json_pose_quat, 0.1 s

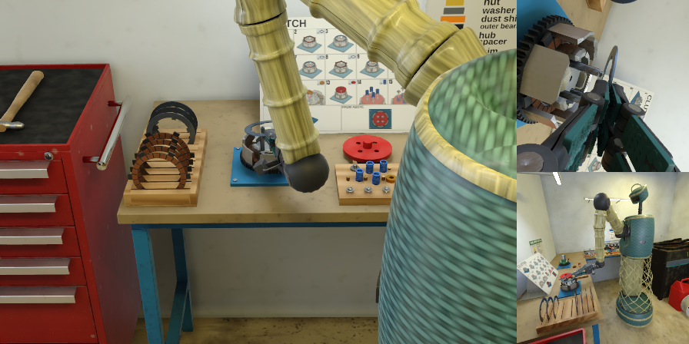R 551 -636 120, 54 -82 -18, 10 -15 98, 2. Base. Camera 103 688 895, 30 -80 -53, -94 -34 -3
{"arm": {"position": [0.551, -0.636, 0.120], "rotation": [0.613, 0.736, 0.222, 0.181], "gripper": 0.002}, "base": [0.000, 0.000, 0.000]}

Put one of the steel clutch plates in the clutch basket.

{"arm": {"position": [0.551, -0.635, 0.108], "rotation": [0.613, 0.736, 0.222, 0.182], "gripper": 0.000}}
